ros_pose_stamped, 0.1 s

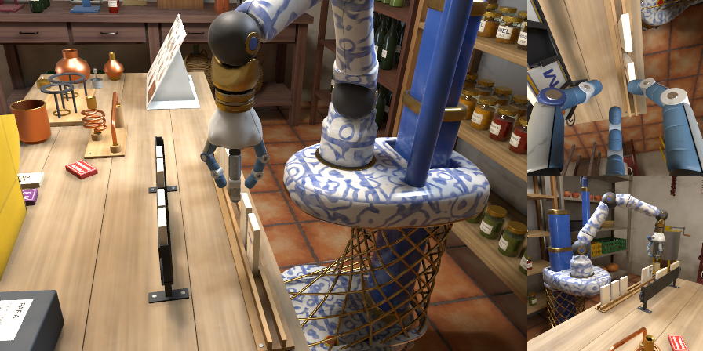R 408 323 194, -3 -6 -100, -77 64 -2, 38, tips 0 -27 146, 23 13 147, -23 14 147. Base. Camera 518 970 577, -21 -85 -48, -98 21 5
pose: {position: {x: 0.4085, y: 0.3234, z: 0.1941}, orientation: {x: 0.422, y: -0.906, z: 0.021, w: 0.027}}
gripper: {position: 0.0382}
thumb: {thumb_x: 0.0000, thumb_y: -0.0274, thumb_z: 0.1462}
index: {index_x: 0.0233, index_y: 0.0132, index_z: 0.1465}
middle: {middle_x: -0.0235, middle_y: 0.0136, middle_z: 0.1465}
base: {forward: 0.0000, left: 0.0000, turn_left: 0.000}

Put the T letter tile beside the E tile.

pose: {position: {x: 0.3941, y: 0.3251, z: 0.1838}, orientation: {x: 0.559, y: -0.829, z: 0.014, w: 0.010}}
thumb: {thumb_x: 0.0000, thumb_y: -0.0272, thumb_z: 0.1462}
index: {index_x: 0.0235, index_y: 0.0132, index_z: 0.1465}
middle: {middle_x: -0.0236, middle_y: 0.0136, middle_z: 0.1465}
base: {forward: -0.0001, left: 0.0001, turn_left: 0.000}
